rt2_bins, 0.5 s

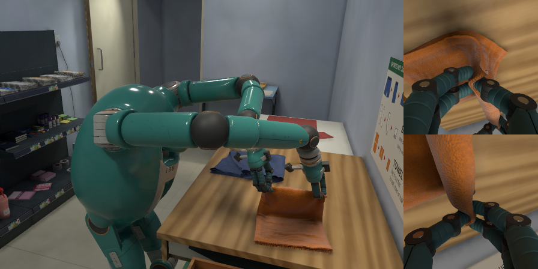R 653 -34 973, 29 37 -88, 1 92 39, 0, tips 0 -10 146, 12 6 147, -12 4 147. L 491 -55 972, 33 9 -94, 29 94 19, 0, tips 0 10 146, 12 -5 147, -12 -3 147. Base. Camera 544 -1020 1476, -26 91 -33, 96 29 3

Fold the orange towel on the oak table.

0 131 110 119 147 135 121 255 128 128 128 128 128 128 128 128 128 131 110 119 154 124 104 255 128 128 128 128 128 128 128 128 128 128 128 128
